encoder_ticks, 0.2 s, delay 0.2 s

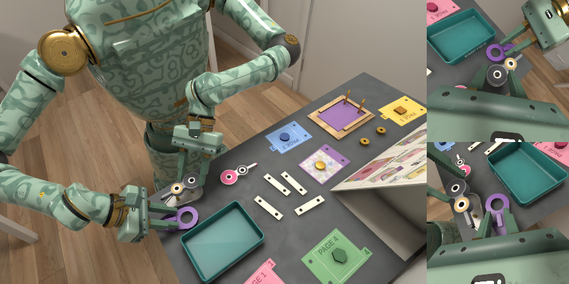R joints 39 68 -35 112 -101 61 -55, 508 -264 28, 33 62 -71, 88 -47 0, 26. L joints 81 5 -81 102 -156 74 18, 477 -172 68, 33 -61 -72, -86 -51 5, 44. Torso joints 216. Camera 806 -282 596, -55 32 -77, 63 77 -13
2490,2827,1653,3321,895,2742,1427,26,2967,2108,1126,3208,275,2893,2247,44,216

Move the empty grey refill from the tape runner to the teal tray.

2491,2826,1652,3319,894,2745,1427,26,2996,2232,1171,3273,313,2919,2239,34,216
